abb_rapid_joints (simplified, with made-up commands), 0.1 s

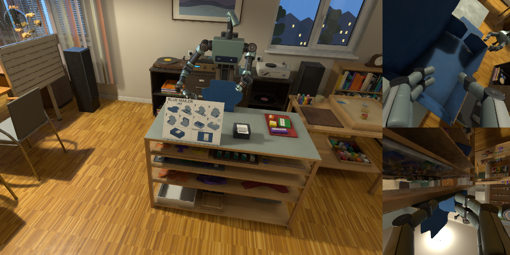R joints -10 34 81 120 -62 166, 462 -261 789, 50 84 -21, -86 51 0, 32, tips 0 -25 146, 12 24 147, -12 24 147. L joints 30 -3 88 36 -104 52, 579 72 898, 12 -62 -78, -81 -51 28, 43, tips 0 31 145, 12 -30 147, -12 -30 147. Torso joints 675. Base. Camera 2476 37 1754, -83 -13 -54, -18 98 3
T_ROB_R: MoveAbsJ [-10.3,33.5,81.4,120.3,-62.0,166.3], v10, fine, tool0;
T_ROB_R: g_MoveTo 32.3;
T_ROB_R: Set_thumb [0.0,-25.4,145.9];
T_ROB_R: Set_index [11.5,24.1,146.9];
T_ROB_R: Set_middle [-11.5,24.0,147.0];
T_ROB_L: MoveAbsJ [29.8,-3.4,87.8,36.2,-104.4,52.4], v10, fine, tool0;
T_ROB_L: g_MoveTo 43.5;
T_ROB_L: Set_thumb [0.0,30.8,145.2];
T_ROB_L: Set_index [11.5,-29.7,146.7];
T_ROB_L: Set_middle [-11.5,-29.9,146.7];
Set_torso [675.4];
Set_base [0.0,0.0,0.0];

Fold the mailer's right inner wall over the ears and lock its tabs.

T_ROB_R: MoveAbsJ [-10.3,33.5,81.4,120.3,-62.1,166.5], v10, fine, tool0;
T_ROB_R: Set_thumb [0.0,-24.9,145.8];
T_ROB_R: Set_index [11.5,23.7,146.7];
T_ROB_R: Set_middle [-11.5,24.1,147.0];
T_ROB_L: MoveAbsJ [30.8,-5.3,82.7,34.9,-102.0,39.3], v300, fine, tool0;
T_ROB_L: Set_thumb [0.0,30.4,145.1];
T_ROB_L: Set_index [11.5,-29.4,146.8];
T_ROB_L: Set_middle [-11.5,-29.9,146.9];
